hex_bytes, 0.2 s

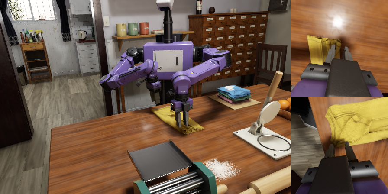R 39 456 1135, 11 99 5, 45 -1 -89, 36. L 155 477 873, 3 100 -7, -93 0 -36, 28. Base. Camera 531, -2 35 93, 100 5 0

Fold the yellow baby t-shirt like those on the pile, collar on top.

8008008008008008009D380A7FA869800800800B30800800800
